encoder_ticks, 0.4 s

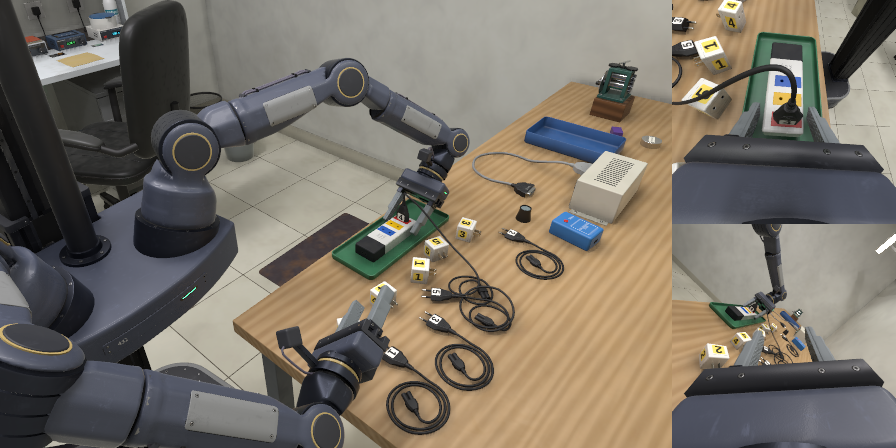R joints 7 78 28 72 53 63 -2, 507 148 167, -21 97 7, 67 9 74, 60. L joints 61 63 9 44 3 101 28, 358 531 28, -11 -76 -64, -99 14 0, 68. Torso joints 512. Camera 778 -319 701, -47 66 -58, 82 58 -1
2129,2938,2364,2867,2647,2770,2030,60,2743,2760,2155,2554,2082,3202,2370,68,512

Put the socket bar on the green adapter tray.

2129,2938,2364,2867,2647,2770,2030,60,2738,2648,2145,2572,2102,3216,2430,68,512
